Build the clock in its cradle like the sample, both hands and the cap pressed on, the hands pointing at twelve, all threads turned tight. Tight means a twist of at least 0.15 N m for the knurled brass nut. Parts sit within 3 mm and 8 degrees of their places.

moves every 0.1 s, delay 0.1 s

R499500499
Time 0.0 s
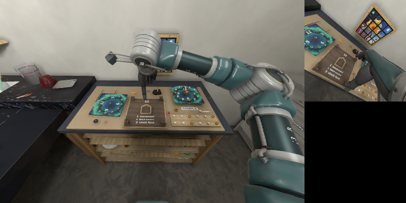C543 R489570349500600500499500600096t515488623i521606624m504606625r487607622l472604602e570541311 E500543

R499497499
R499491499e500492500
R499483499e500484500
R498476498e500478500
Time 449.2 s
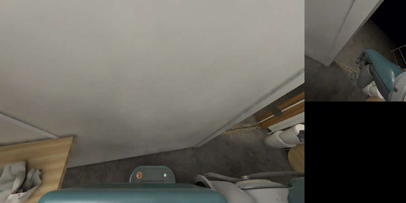C554 R662621277500600500490500600019t517523606i517571608m506544574r490540566l478540559e611515248 E500554

R498520500e501525500
R498521499e502526500
R499521499e502526500
R499523499e503527500
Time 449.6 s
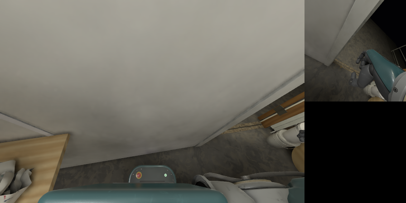C554 R662621277500600500490500600019t517523606i517571608m506544574r490540566l478540559e611514248 E500554

R499522500e503526500
R499519500e502524500
R499520500e502525500
R499521499e502526500
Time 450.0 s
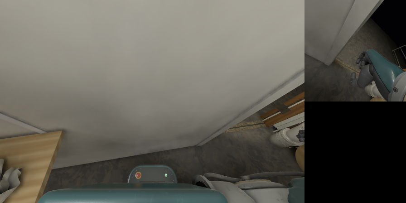C554 R662621277500600500490500600019t517523606i517571608m506544574r490540566l478540559e611513248 E500554

R499521499e502526501
R499521499e502525500
R499521500e502525500
R499520500e502525500
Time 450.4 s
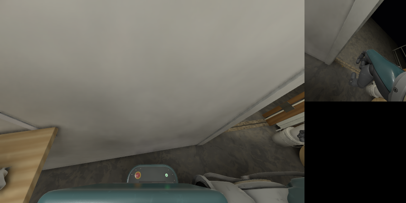C554 R662621277500600500490500600019t517523606i517571608m506544574r490540566l478540559e611515248 E500554

R499520500e502525500
R499521499e502525500
R499521499e502525500
R499520499e502525500
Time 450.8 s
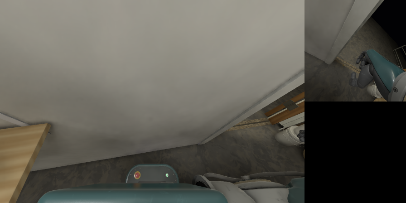C554 R662621277500600500490500600019t517523606i517571608m506544574r490540566l478540559e611513248 E500554

R499521500e502525500
R499521500e502525500
R499521500e502525500
R499520499e502525500
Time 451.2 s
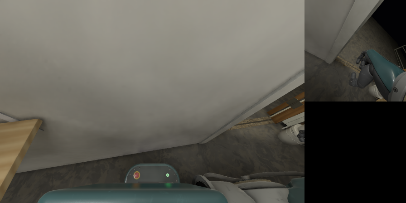C554 R662621277500600500490500600019t517523606i517571608m506544574r490540566l478540559e611514248 E500554

R499520499e501524500
R499521499e502525500
R499521500e502525500
R499521500e502525500
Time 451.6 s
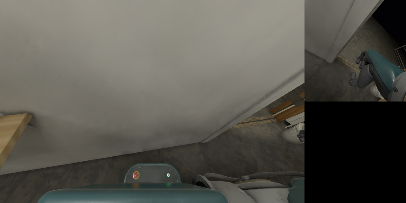C554 R662621277500600500490500600019t517523606i517571608m506544574r490540566l478540559e611513248 E500554

R499518500e501524501
R499515499e499522501
R499512499e500518501
R499509500e501514500
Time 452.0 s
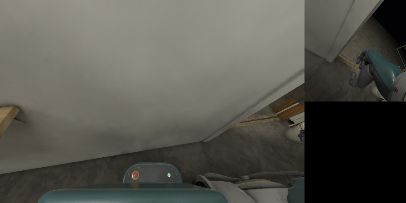C554 R662619277500600500490500600019t517523606i517571608m506544574r490540566l478540559e611513248 E500554

R500505500
hold
hold
hold
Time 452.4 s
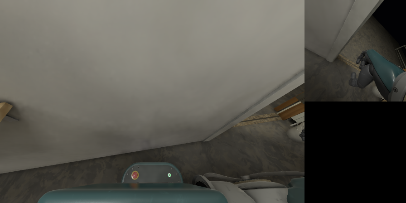C554 R663619277500600500490500600019t517523606i517571608m506544574r490540566l478540559e611512248 E500554

hold
R499501500
R499504500e502508500
R499508499e502512500
R499512499e502516500
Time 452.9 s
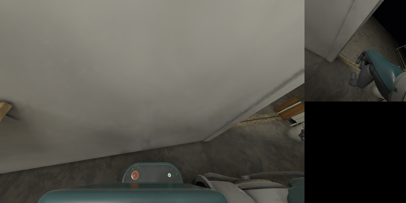C554 R663619277500600500490500600019t517523606i517571608m506544574r490540566l478540559e611512248 E500554

R499515499e502519500
R499519500e502523500
R499523500e502526500
R499526500e503528500
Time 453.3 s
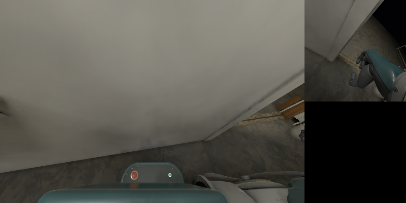C554 R663619277500600500490500600019t517523606i517571608m506544574r490540566l478540559e611513248 E500554

R499526499e503528500
R499524499e503527500
R499522500e502525500
R499521500e502525500
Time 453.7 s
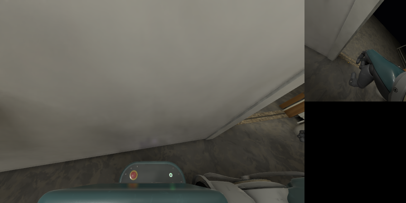C554 R662621277500600500490500600019t517523606i517571608m506544574r490540566l478540559e612512248 E500554

R499521500e502525500
R500520499e501524500
R500520500e502525500
R499520500e501524500
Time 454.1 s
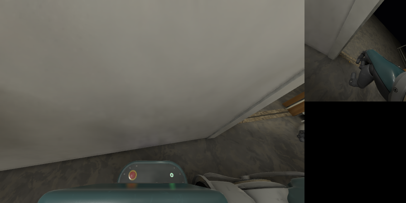C554 R663621277500600500490500600019t517523606i517571608m506544574r490540566l478540559e612514248 E500554

R499522500e502525500
R499521499e502524500
R499521499e502524500
R499520500e501524500
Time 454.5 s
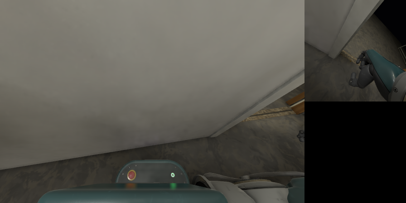C554 R663621277500600500490500600019t517523606i517571608m506544574r490540566l478540559e612513248 E500554

R500521500e502525499
R500519500e501523500
R499519500e501523500
R499520500e501524500
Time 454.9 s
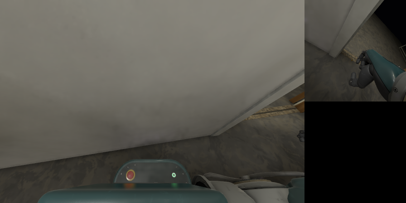C554 R663621277500600500490500600019t517523606i517571608m506544574r490540566l478540559e612513248 E500554

R499521499e501525500
R500523499e502527500
R500524500e502527500
R499523500e502526500
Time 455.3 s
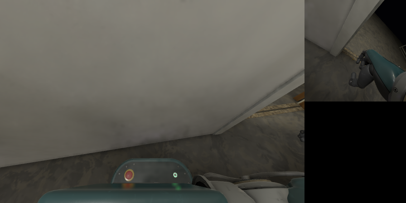C554 R663621277500600500490500600019t517523606i517571608m506544574r490540566l478540559e612512248 E500554

R499521500e501525500
R499522500e501526500
R500523500e502526500
R500521500e502524500
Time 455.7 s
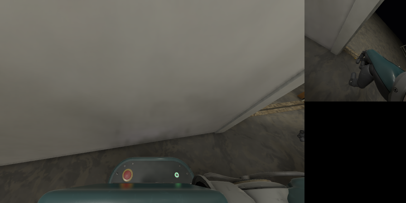C554 R663621277500600500490500600019t517523606i517571608m506544574r490540566l478540559e612512248 E500554

R500518499e501522500
R499519499e501523500
R499521500e501524500
R499522500e502525500
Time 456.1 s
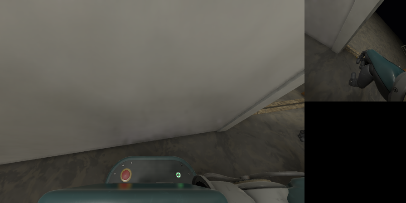C554 R663621277500600500490500600019t517523606i517571608m506544574r490540566l478540559e612514248 E500554

R500519500e501523500
R500516500e500521500
R500512500e499517501
R499508499e500512501
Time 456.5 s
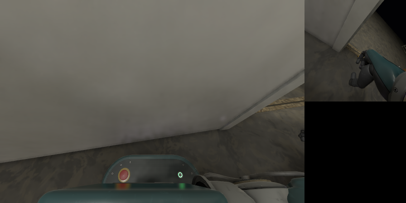C554 R663620277500600500490500600019t517523606i517571608m506544574r490540566l478540559e612512248 E500554

Re501507500
R499501500
hold
hold
hold
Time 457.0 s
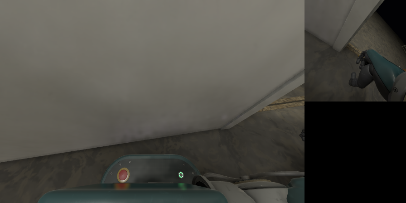C554 R663619277500600500490500600019t517523606i517571608m506544574r490540566l478540559e611512248 E500554

B500499500
B502492499
B506481498
Rl500499500 B510468497
B513459496
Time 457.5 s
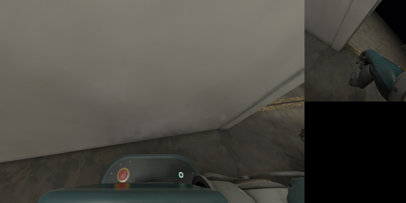C554 R663619277500600500490500600019t517523606i517571608m506544574r490540566l478540559e614513249 E500554

B515452495
B515450495
B515451495
B513457495
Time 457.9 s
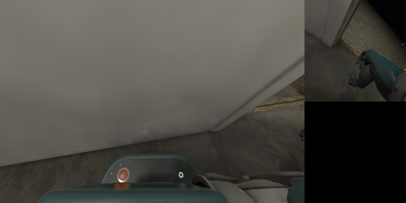C554 R663619277500600500490500600019t517523606i517571608m506544574r490540566l478539560e611513248 E500554

B511465496
B508475498
B504487499
hold
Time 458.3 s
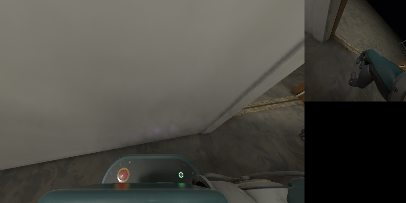C554 R662619277500600500490500600019t517523606i517571608m506544574r490540566l478539560e611512248 E500554

hold
hold
hold
hold
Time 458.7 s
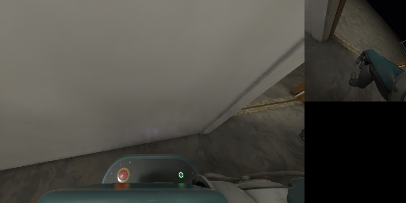C554 R663619277500600500490500600019t517523606i517571608m506544574r490540566l478539560e611512248 E500554

hold
hold
Re502502494
Re503502485
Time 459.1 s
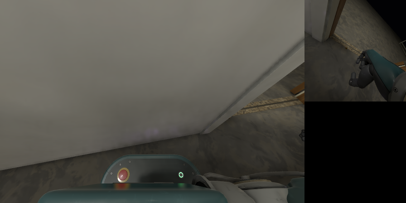C554 R663619277500600500490500600019t517523606i517571608m506544574r490540566l478539560e611512247 E500554

Re504503478
R500499499e504504477
Re504505477
Re503505478
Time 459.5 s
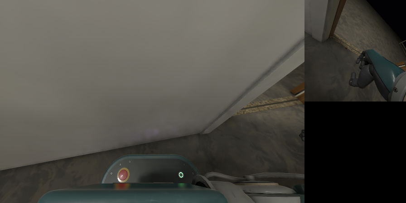C554 R663619277500600500490500600019t517523606i517571608m506544574r490540566l478539560e612513238 E500554

Re503506479
Re503507480
R499502502e504510482
R497509509e506513490
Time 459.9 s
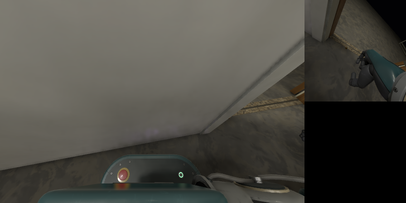C554 R663619277500600500490500600019t517523606i517571608m506544574r490540566l478539560e613515230 E500554

R495517518e508517500
R493523525500499500500
R493527528
R492528530500499500500
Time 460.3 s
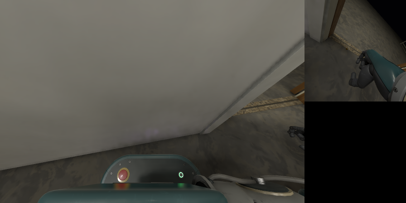C554 R660628286500600500489500599019t517523606i517571608m506544574r490540566l478539560e617522232 E500554

R492529531500499500500
R492528532
R491528532500499499500
R491527533501498499500
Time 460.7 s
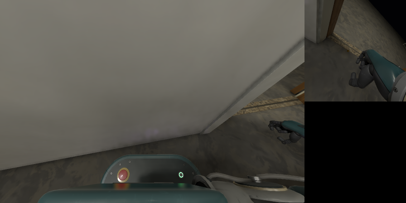C554 R657640299500600499488500599019t517523606i517571608m506544574r490540566l478539560e621533237 E500554

R490526534
R489525535500499500500
R488524535
R488523534
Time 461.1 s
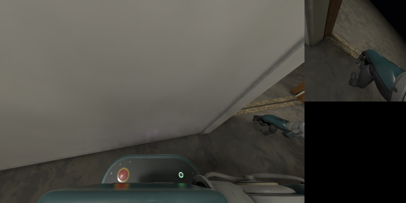C554 R653651313500600499486501599019t517523606i517571608m506544574r490540566l478539560e623547242 E500554

R490521532
R492520531e497559497
R492520531501500499500e493554505
R491517530501499499500e492543514
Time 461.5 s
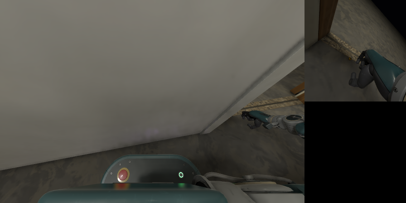C554 R649659325499600500487500599019t517523606i517571608m506544574r490540566l478539560e623564240 E500554

R492515522
R496510516
R497507511
R498503505
